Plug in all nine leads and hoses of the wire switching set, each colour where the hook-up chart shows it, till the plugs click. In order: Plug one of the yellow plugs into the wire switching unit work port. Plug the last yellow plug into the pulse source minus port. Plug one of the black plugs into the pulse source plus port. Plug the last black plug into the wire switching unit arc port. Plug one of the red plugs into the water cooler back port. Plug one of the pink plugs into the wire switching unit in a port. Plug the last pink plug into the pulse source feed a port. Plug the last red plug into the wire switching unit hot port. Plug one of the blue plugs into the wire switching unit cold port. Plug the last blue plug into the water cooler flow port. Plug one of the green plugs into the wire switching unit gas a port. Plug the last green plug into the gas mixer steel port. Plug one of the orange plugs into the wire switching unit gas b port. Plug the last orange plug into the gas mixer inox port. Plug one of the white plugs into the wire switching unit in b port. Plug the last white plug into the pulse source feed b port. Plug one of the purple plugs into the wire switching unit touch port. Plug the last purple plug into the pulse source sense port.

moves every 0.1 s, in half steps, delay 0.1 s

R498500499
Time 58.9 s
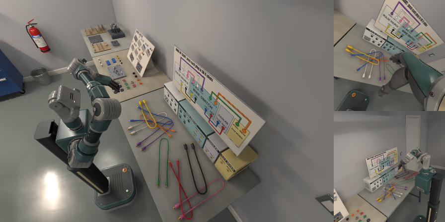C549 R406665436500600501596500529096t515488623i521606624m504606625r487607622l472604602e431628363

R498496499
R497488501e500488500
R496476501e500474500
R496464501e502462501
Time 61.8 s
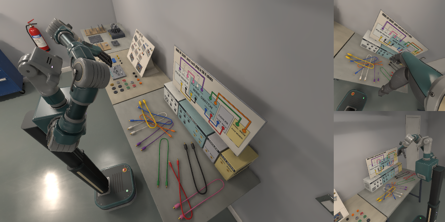C549 R406619436500600501596500529096t515488623i521606624m504606625r487607622l472604602e431583363

B501515509
B501527517
B502538524
B502547530
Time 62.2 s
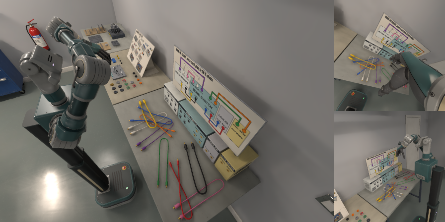C549 R402619443500600501595500532096t515488623i521606624m504606625r487607622l472604602e430583371

B502552533
B501554534
B501552532
B501547530
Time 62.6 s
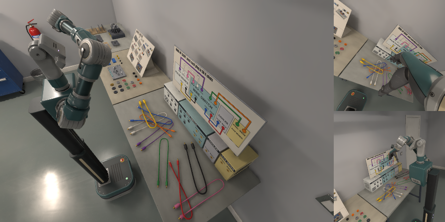C549 R389619470500600500591500541096t515488623i521606624m504606625r487607622l472604602e424583398

B501540526
B501531520
B501519512
hold
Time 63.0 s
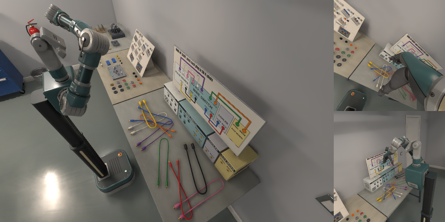C549 R377619488500600500588500547096t515488623i521606624m504606625r487607622l472604602e417583419

hold
hold
R497500498
hold
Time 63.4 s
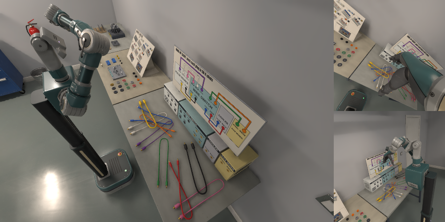C549 R378619486500600501588500547096t515488623i521606624m504606625r487607622l472604602e417583421

hold
hold
hold
hold
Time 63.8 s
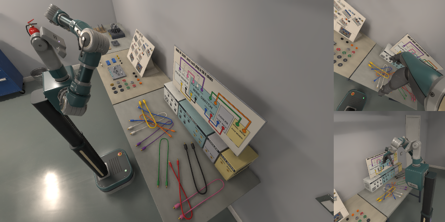C549 R377619488500600501588500547096t515488623i521606624m504606625r487607622l472604602e416583421

E497500
E484500
E466500
E458500
